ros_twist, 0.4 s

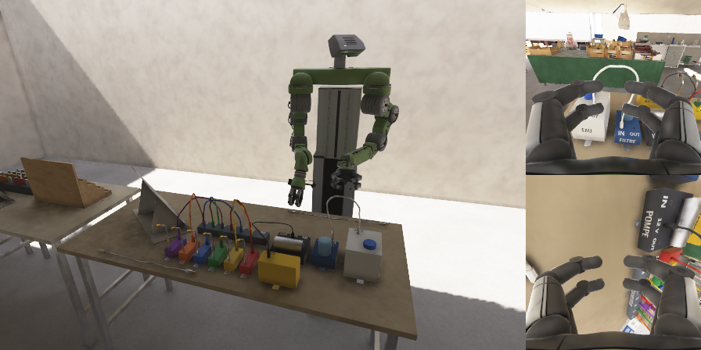R 466 -141 108, 51 -7 -86, 86 3 51, 26, tips 18 -21 131, 18 21 131, -18 21 131, -18 -21 131. L 545 104 287, 100 7 -6, 7 -100 0, 26, tips 18 21 131, 18 -21 131, -18 -21 131, -18 21 131. Base. Camera 1769 155 827, -87 -31 -38, -32 95 -3

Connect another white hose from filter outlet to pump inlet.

right_twist: {linear: {x: 0.000, y: -0.003, z: 0.000}, angular: {x: 0.01, y: 0.00, z: 0.00}}
right_gripper: {position: 0.026}
right_thumb: {thumb_x: 0.000, thumb_y: 0.000, thumb_z: 0.000}
right_index: {index_x: 0.000, index_y: 0.000, index_z: 0.000}
right_middle: {middle_x: 0.000, middle_y: 0.000, middle_z: 0.000}
right_ring: {ring_x: 0.000, ring_y: 0.000, ring_z: 0.000}
left_twist: {linear: {x: -0.001, y: -0.002, z: 0.001}, angular: {x: 0.00, y: 0.00, z: 0.00}}
left_gripper: {position: 0.026}
left_thumb: {thumb_x: 0.000, thumb_y: 0.000, thumb_z: 0.000}
left_index: {index_x: 0.000, index_y: 0.000, index_z: 0.000}
left_middle: {middle_x: 0.000, middle_y: 0.000, middle_z: 0.000}
left_ring: {ring_x: 0.000, ring_y: 0.000, ring_z: 0.000}
cmd_vel: {linear: {x: -0.098, y: -0.210}, angular: {z: -0.045}}
